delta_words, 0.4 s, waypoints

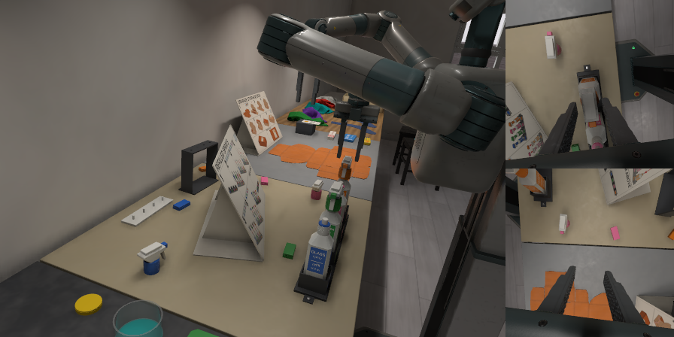R 227 213 1344, 0 100 -1, -89 0 45, 51. L 337 328 1042, 1 100 0, 93 -1 -36, 45. Base. Camera 563, 3 36 93, 100 -9 0

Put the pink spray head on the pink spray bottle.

R up 53 near 1 L up 53 tipaway 0 B500500500
